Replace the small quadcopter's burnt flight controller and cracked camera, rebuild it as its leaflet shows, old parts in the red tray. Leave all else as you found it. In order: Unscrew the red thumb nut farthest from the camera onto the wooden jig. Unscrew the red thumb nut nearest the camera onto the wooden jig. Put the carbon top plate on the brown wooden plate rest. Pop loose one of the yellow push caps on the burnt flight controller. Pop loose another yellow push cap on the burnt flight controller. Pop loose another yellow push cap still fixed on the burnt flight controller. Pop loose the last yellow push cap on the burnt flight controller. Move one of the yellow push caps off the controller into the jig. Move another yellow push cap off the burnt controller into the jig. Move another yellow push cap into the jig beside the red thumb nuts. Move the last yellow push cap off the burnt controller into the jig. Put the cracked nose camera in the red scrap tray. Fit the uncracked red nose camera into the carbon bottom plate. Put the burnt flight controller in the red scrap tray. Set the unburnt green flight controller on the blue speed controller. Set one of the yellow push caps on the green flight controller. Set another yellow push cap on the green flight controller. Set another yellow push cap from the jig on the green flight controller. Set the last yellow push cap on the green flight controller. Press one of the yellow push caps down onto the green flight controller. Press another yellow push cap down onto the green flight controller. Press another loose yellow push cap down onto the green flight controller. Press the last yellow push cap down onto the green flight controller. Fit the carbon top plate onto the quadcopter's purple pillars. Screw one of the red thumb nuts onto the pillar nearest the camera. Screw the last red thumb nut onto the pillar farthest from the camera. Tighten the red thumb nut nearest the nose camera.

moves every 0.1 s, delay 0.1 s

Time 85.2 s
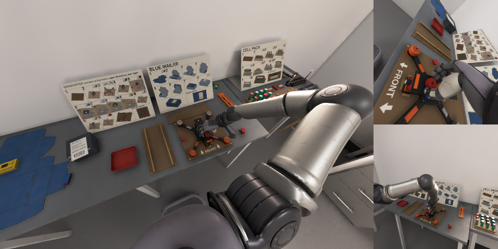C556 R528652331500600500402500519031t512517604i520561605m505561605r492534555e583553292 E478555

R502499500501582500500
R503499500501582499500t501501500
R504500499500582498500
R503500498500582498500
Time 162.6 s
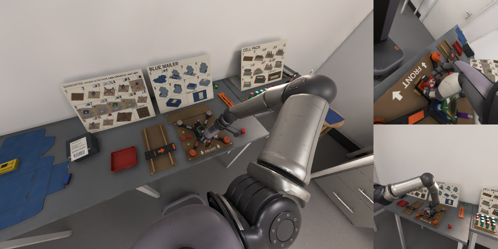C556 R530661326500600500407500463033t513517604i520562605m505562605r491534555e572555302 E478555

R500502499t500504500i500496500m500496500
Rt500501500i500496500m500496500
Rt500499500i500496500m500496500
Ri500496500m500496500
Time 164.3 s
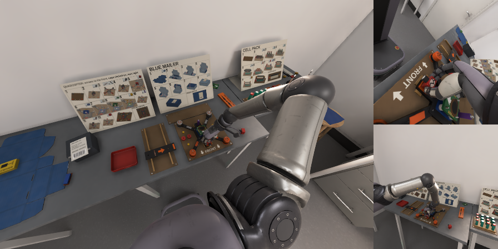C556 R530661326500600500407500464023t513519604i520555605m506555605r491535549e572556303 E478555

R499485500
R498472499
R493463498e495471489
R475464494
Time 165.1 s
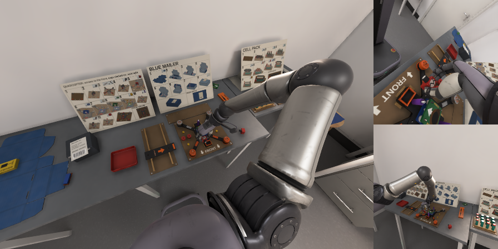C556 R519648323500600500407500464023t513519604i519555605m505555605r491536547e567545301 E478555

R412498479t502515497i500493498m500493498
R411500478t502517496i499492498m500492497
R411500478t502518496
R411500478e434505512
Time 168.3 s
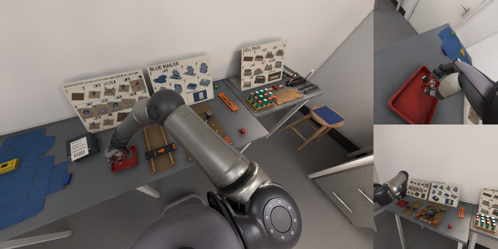C556 R416656298500600499406500465023t512519604i520554605m505555605r491536547e489561296 E478555

R506528498501502500500
R503523498t501510498i499496499m500495498
R501514499t500503499i500499499m500499499
Rt499499500i500501500m500501500
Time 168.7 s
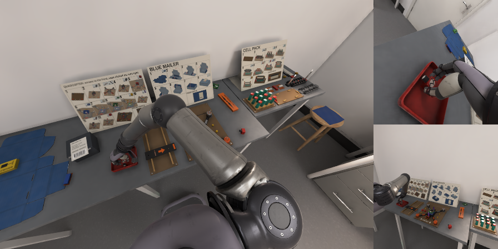C556 R418665297500600500406500467024t513518605i520555605m505555605r491536547e490567298 E478555

Rt499498500i500502500m500502500
Rt500497500i500503500m500503500
Rt500496500i500504500m500504500
R500500499t500495499i500508500m500508500r500499504
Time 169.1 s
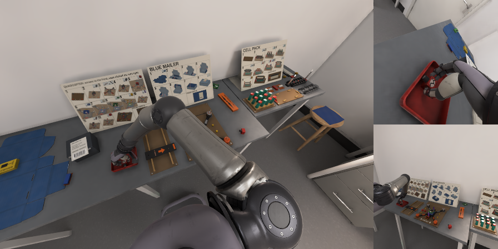C556 R418666298500600500405500467029t512515605i520558605m505558605r491536547e489568299 E478555

Rt500498499m500507500
Rt500499500r500499504
Ri500502500r500499504
Rr500499504
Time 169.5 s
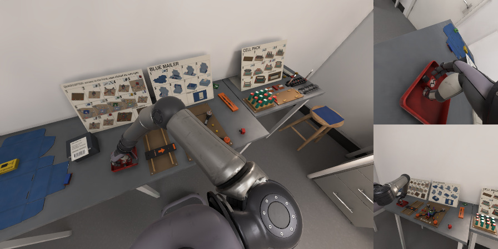C556 R418666298500600500405500467040t512512604i520565605m505565605r491535552e489568299 E478555

Rt500501500
hold
hold
R500489499
R501478500
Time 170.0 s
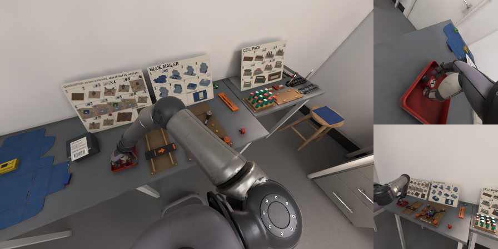C556 R418666298500600500405500467040t512513604i520565605m505565605r491534555e489568299 E478555

R503462500500501500500
R509453502500503500500t500498500i499502500m500502500
R529458508500510500500
R552470514500517500500
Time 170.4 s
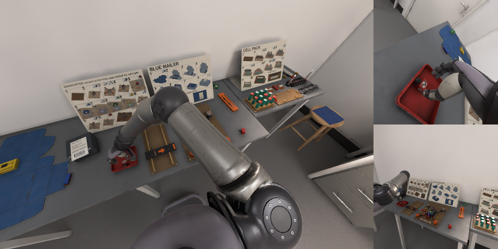C556 R419655298500600500405500469041t512512604i520566605m505566605r491534555e491560298 E478555

R572484520499523500500
R582492522499527500500
R586497523499528500500
R587498522500529500500e587496521
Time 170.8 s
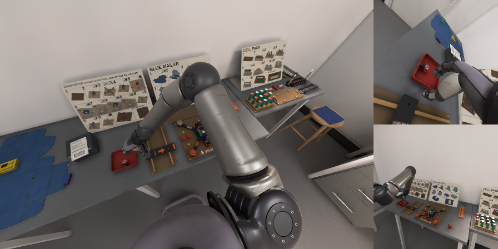C556 R440650305499600500400499493043t512511604i519567605m505567605r491534555e508550305 E478555

R586499522500529500500e590502514
R586499522500529499500e590504505
R587500522500529499500e589505496
R587500522500529499500e586505486
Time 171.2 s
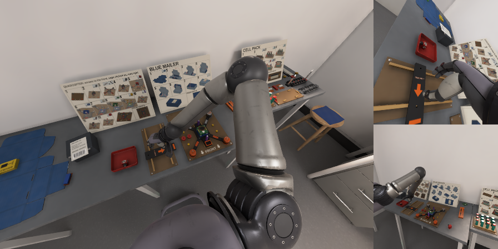C556 R467649313499600500403499524043t512511604i519567605m505567605r491534555e536550311 E478555

R587500522500529499500e583504477
R586500523500529499500e579504469
R586500523499529500500
R585500523499529500500
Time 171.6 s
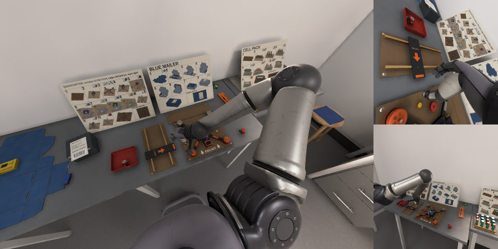C556 R494649320500600501415499553043t512511604i519567605m505567605r491534555e563551306 E478555

R585500523500529500500
R585501523500529499500
R586501523500529499500
R586501524500529499500
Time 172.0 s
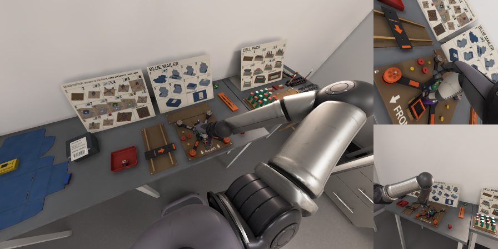C556 R520649328499600500435499576043t512511604i519567605m505567605r491534555e582552292 E478555

R588500525500529499500e513483470
R589499525500530499500e503479480
R590498526500530499500e495478489
R589498526500530499500e494483494
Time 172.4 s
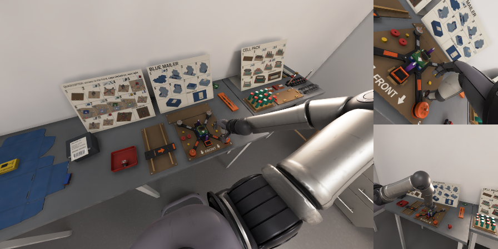C556 R547650336499600500462499592043t512511604i519567605m505567605r491534555e589548282 E478555

R587498525500529499500e496491497
R583500523500528499500
R573505520500525499500
R560513516500520499500
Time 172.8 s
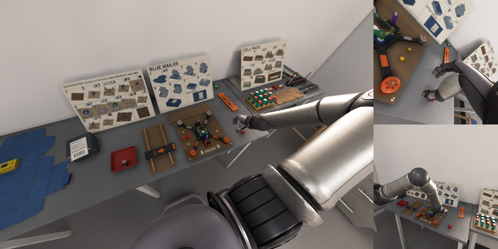C556 R573650343499600500491500600043t512511604i519567605m505567605r491534555e588544280 E478555

R540520511500514499500
R523524506
R510519502
hold
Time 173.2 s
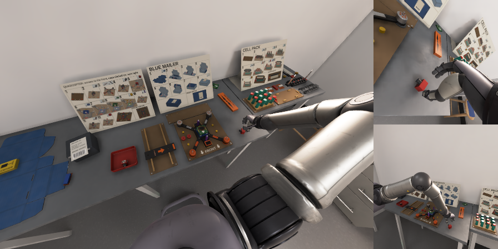C556 R586656347499600500506500600043t512511604i519567605m505567605r491534555e589550282 E478555

hold
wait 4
R498499500
hold
hold
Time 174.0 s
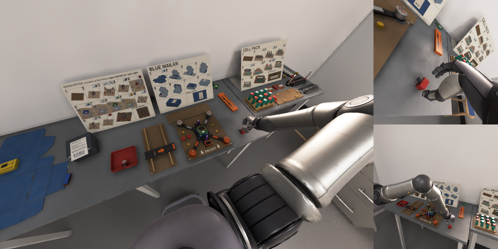C556 R587658347500600500507500600043t512511604i519567605m505567605r491534555e590552282 E478555

R498499500
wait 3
R500505502500501500500t500503500i500499500m500499500
R500511503500502500500t501509499i500496500m500496499r500500499
R500518503500503500500t500504500i500499500m500499500r501500500
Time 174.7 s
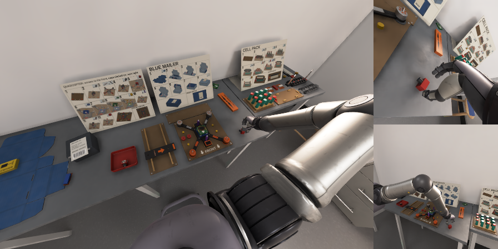C556 R586658347500600500507500600043t512512604i519567605m505567605r491534555e590552283 E478555

R500521502t500499500
R500520501m500501501r500500501
R499516500t500503500i500496500m500496500
R499510500m500495500
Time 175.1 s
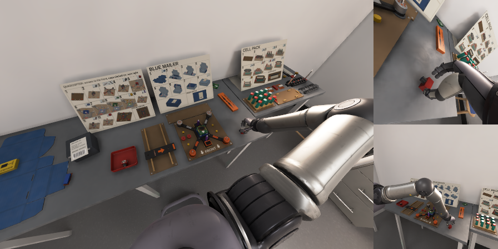C556 R587664348500600500510500600039t512515604i519566605m505566605r492534555e591558285 E478555

Ri500496500m500495500
Rt500504500i500496500m500495500
Rm500495500
Rt500503500i500496500m500495500
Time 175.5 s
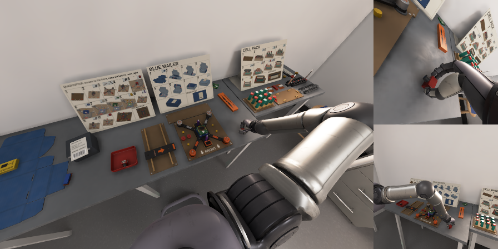C556 R587667348500600500510500600029t513519604i519561605m505560605r491534555e591560285 E478555

Rt500499500i500496500m501500500
Rm500501500
Rt500504499i500501500m500497499
Rt501512497i500498499m500494498r500500498
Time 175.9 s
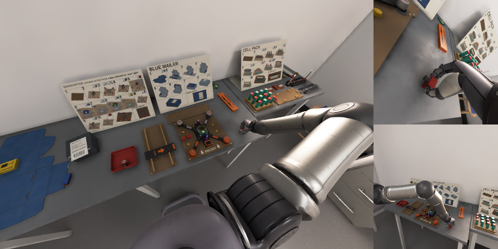C556 R587667348500600500510500600027t513518604i520557605m506558605r491534555e591560285 E478555

Rt502518495i499495498m500491497
Rt501517496i499493498r500500498
Rt501515496m499491497r500500498
Rr500500498
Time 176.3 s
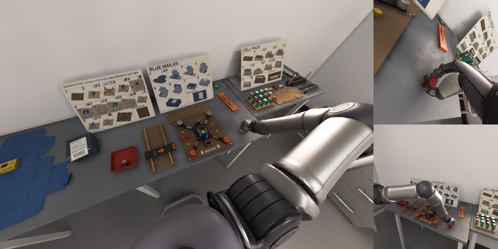C556 R587667348500600500510500600023t513522604i519558605m506557605r491534554e591560285 E478555

Rr500500498
Rr500500498
hold
Rr500500498
hold
R499498500r500501498
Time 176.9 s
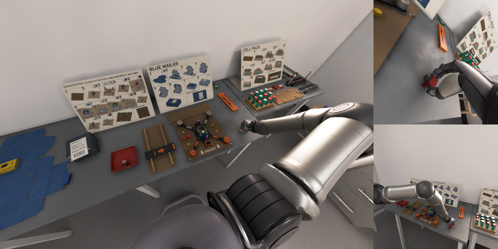C556 R587667348500600500510500600023t513522604i519558605m505557605r492534550e591560285 E478555

R499492500
R499484500
R499472500t500515496r500501499
R499462499
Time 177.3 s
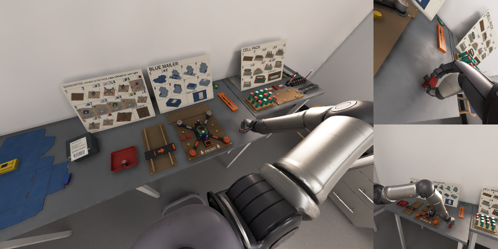C556 R587664348500600500510500600023t513522604i519558605m505557605r491535548e591559285 E478555

R496463498500496500500
R493470496500493500500
R490477495500489500500
R488480495500488500500
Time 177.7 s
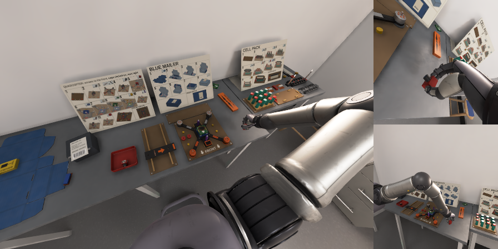C556 R586654348500600500505500600023t513522604i519558605m505557605r491536547e589550283 E478555

R487481495500487500500e496485493
R486482495500487500500e493484497
R485488494500486500500e493487500
R484493494499485500500e496493500
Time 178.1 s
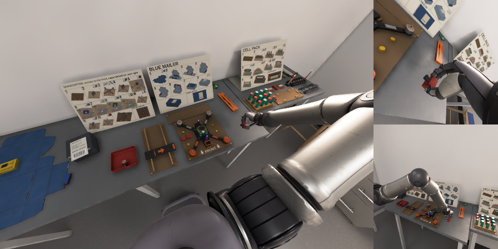C556 R582648347500600501492499600023t513522604i519558605m505557605r491536547e588545280 E478555

R483498493499484500500e499498499
R483499493499483500500e500499499
R483499493500483500500e496497503
R482499492500483500500
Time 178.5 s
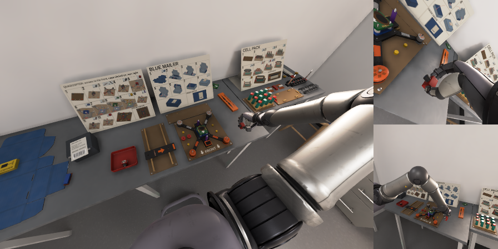C556 R577648345500600500475500597023t513522604i519558605m505557605r491536547e587543280 E478555

R481500492500483500500
R481500492500483500500
R476500491500477500500e475490521
R461500485500462500500
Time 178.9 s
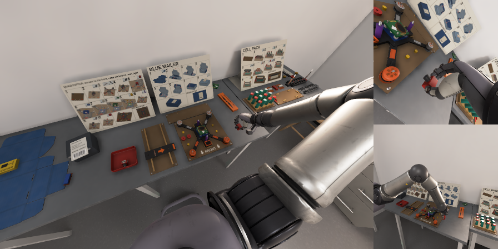C556 R572648343500600501458500591023t513522604i519558605m505557605r491536547e584541283 E478555

R445500478499445500500
R433500473499433500500
R428500470498427500500e454498534
R428500469499426501500
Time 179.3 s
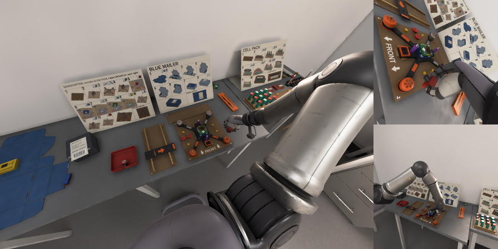C556 R556647337501600501416500554023t513522604i519558605m505557605r491536547e572538292 E478555

R432502470499429501500
R441507474499438501500e447508529
R452514480499450500500e451513527
R468521487499467500500e466518522
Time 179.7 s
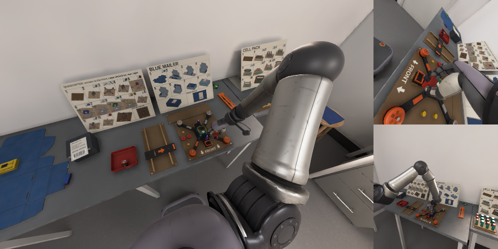C556 R536649328500600500401500485023t513522604i519558605m505557605r491536547e558538301 E478555

R482523492e482520517
R492517496500493501500
hold
hold
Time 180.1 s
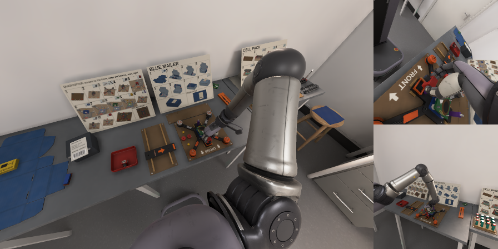C556 R530655326500600499407500464023t513522604i519558605m505557605r491536547e549544307 E478555

R499500499
hold
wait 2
R502503499501499500500
R503507499502498500500
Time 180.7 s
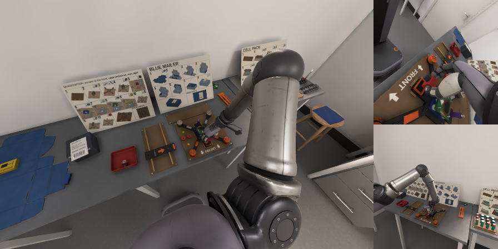C556 R530655326500600500407500464023t513522604i519558605m505557605r491536547e549544307 E478555

R503509499
R502510500
R500509499501499500500
R499508499
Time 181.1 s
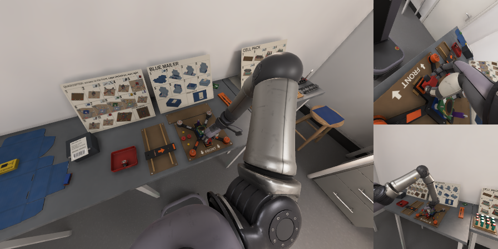C556 R531658326500600501407500462023t513522604i519558605m505557605r491536547e550546308 E478555

R499507499
R500506499
R500504500
hold
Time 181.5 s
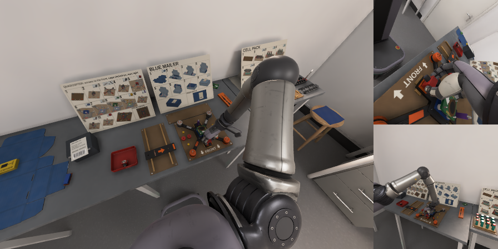C556 R531661326500600502408500462023t513522604i519558605m505557605r491536547e550548309 E478555

hold
R499500499
hold
hold
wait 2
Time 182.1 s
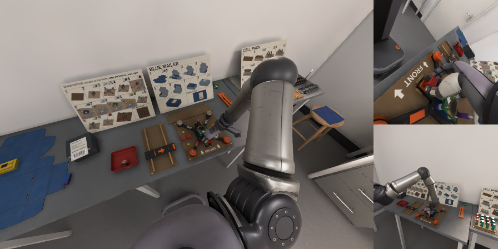C556 R531661326500600502408500462023t513522604i519558605m505557605r491536547e550549309 E478555

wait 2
Rt500507498i500496499m500495498
Rt501500500i500499500m500499500
Rt500499500i500502500m500502500
Rt500498500i500503500m500503500
Rt500497500i500504500m500504500
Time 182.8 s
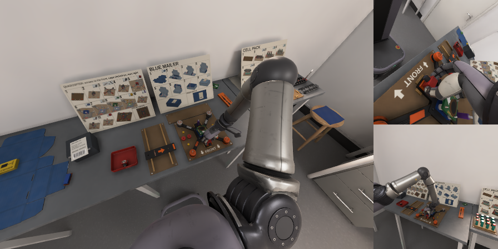C556 R531661326500600502408500462026t513519604i519558605m505558605r491536547e550549309 E478555

Rt500492500i500508500m500509500r500499502
Ri500506500r500499504
Rm500505500r500498505
Ri500502501r500499505
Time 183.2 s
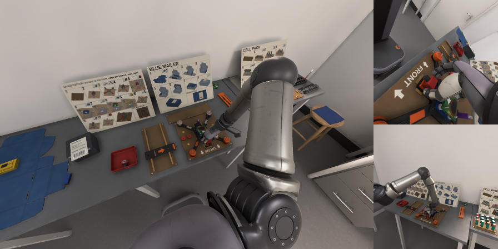C556 R531661326500600502408500462040t513513604i519566605m505566605r492535549e550549309 E478555

Rr500499504
R500495499r500500502
R500488499r500500503
R498477501
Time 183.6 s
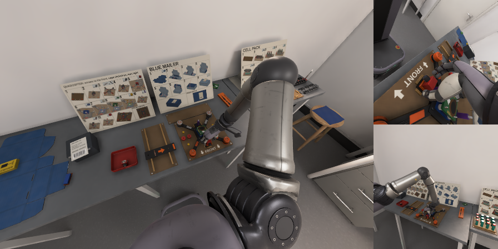C556 R531661326499600502408500462043t513511604i519568606m505568605r492534554e550549309 E478555

R496467505r500500501e495476489
R492466516499500500500t500491501i500508500m500508500
R486474531499501500500t500488501i500512500m500512500
R481485543499501499500t500490500
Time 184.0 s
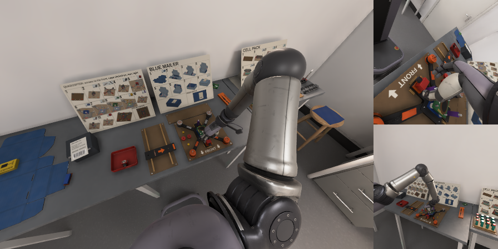C556 R530653327499600502408500462048t513509604i519570606m505569605r492534556e549543307 E478555

R479493547499502499500
R481500540
R486506527499501500500
R492509515e497517508
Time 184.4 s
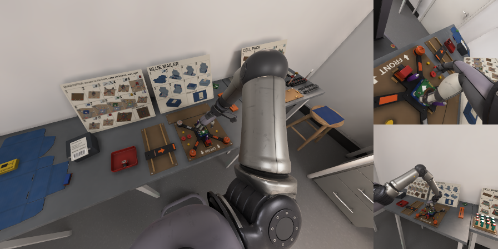C556 R525650340500600501407501463067t513500605i519579606m505579605r492534556e542546309 E478555

hold
hold
hold
hold
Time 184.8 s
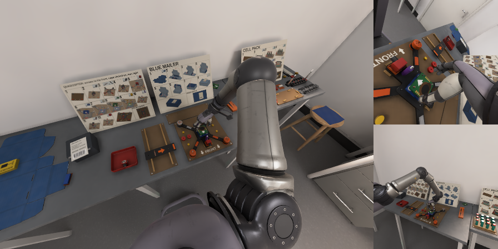C556 R523652344500600500407500463067t513499604i519579606m505579605r492534556e541550311 E478555

hold
R499505500t500502500i500501500m500499500
R499511501t500508501i500498500m500496500r500500498
R499517501t500503500i501500500m500499500r500500499
R499520501t500498500i500499500
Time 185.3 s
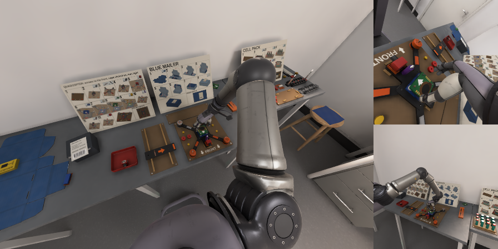C556 R523653345500600500407500463064t513502605i520580606m505578605r492534555e541551312 E478555

R500519500r500500501
R500515500t500503500i500498500m500496500
R500510499t500503500i500497500m500495500
Rt500503500m500495500
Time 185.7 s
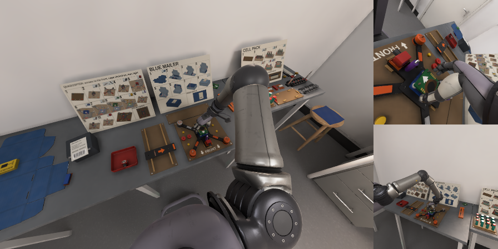C556 R523659345500600500407500463063t513502605i520578606m505577605r492534555e540556313 E478555

Rt500503500i500497500m500495500
Rt500503500i500497500m500495500
Rt500503500m500495500
Rt500498500i500497500m500499500
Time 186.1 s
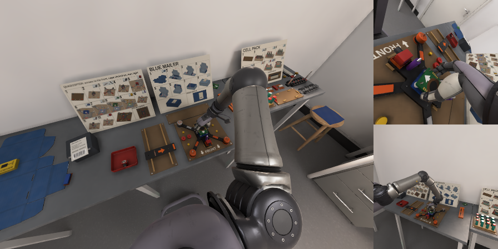C556 R523661345500600500407500463054t513506605i520574606m505571605r492534556e540557314 E478555

hold
Ri500497500m500501500
Rt500499500i500497500
Rt500499500i500496500
hold
Rt500502500i500500499m500498500
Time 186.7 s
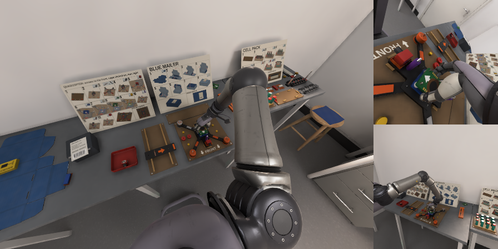C556 R523661345500600500407500463054t513503605i520569606m505571606r492534556e540557314 E478555

Rt500509500i500497499m500495499r500500498
Rt501516499i500493499m500492498
Rt501516499i499492500m500492498r500500497
Rt501517498i499490499m500490498
Rr500500498
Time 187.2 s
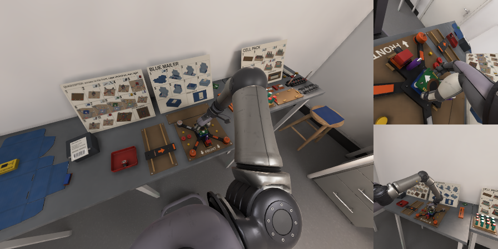C556 R523661345500600500407500463049t513507605i520569605m505569605r492534553e540557314 E478555

Rr500500498
Rr500500498
hold
Rr500500498
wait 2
Rr500501498e513500498
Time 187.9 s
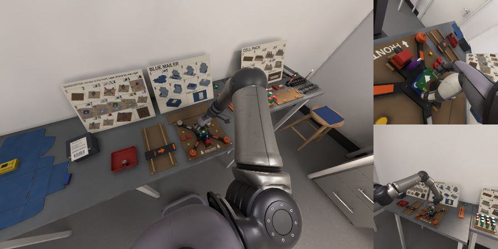C556 R523661345500600500407500463049t513507605i520568605m505568605r492534549e540557314 E478555

Re524501497
Re532503496
Re533504495
R499497499r500501499e529504495
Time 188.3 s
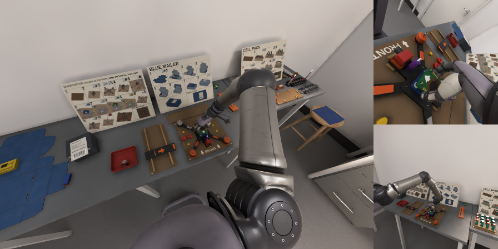C556 R523661345500600500407500463049t513507605i520568605m505568605r492535547e546557313 E478555

R499491500e522499494
R498483499
R495472498
R486467495
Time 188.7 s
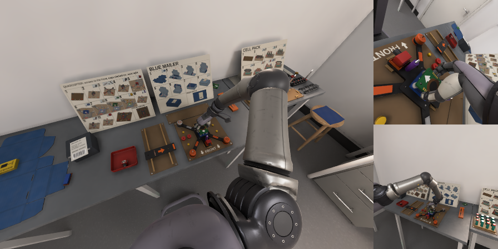C556 R523658345500600500407500463049t513506604i520568605m505568605r492536546e553557311 E478555

R468471488
R449481482500501500500e481478496
R433490476e472485500
R424495473e467490502
